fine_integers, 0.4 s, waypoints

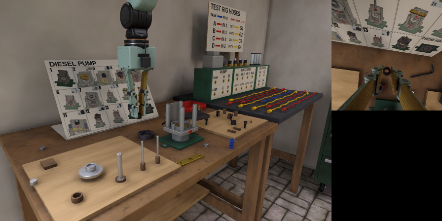R 797 -24 68, 1 0 -100, 3 -100 0, 23. Camera 141 435 283, 71 -65 -26, -68 -74 1
79725,-2387,6763,31392,407,100,2347

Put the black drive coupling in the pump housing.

68332,-4967,16054,31417,408,-10,1483
